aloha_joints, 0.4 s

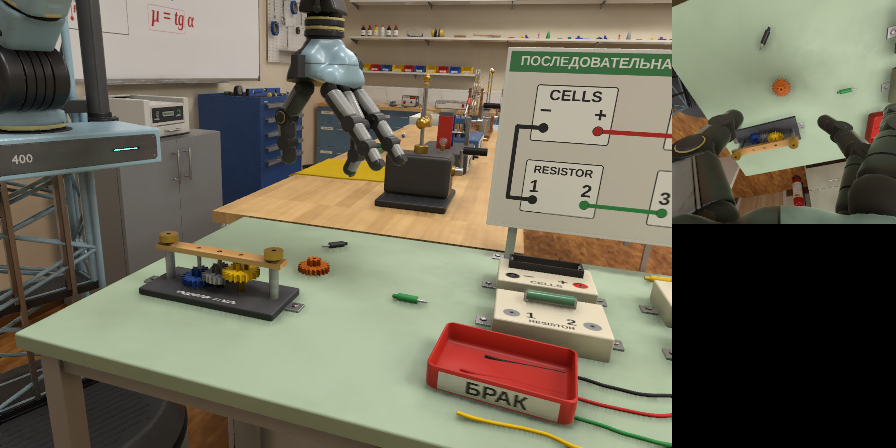R joints -10 29 10 97 -6 54 19, 704 200 1017, -1 0 -100, 100 5 -1, 103, tips 0 -68 176, 30 125 157, 0 58 178, -30 125 157. Torso joints 474. Camera 1235 -385 1148, -62 73 -29, 76 65 3
[-0.173, 0.507, 0.170, 1.699, -0.098, 0.949, 0.333, 0.68, 0.000, -0.068, 0.176, 0.030, 0.125, 0.157, 0.000, 0.058, 0.178, -0.030, 0.125, 0.157, 0.474]

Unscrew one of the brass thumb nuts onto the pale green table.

[-0.260, 0.511, -0.035, 1.697, 0.019, 0.945, 1.008, 0.47, 0.000, -0.054, 0.176, 0.030, 0.125, 0.157, 0.000, 0.039, 0.178, -0.030, 0.125, 0.157, 0.474]
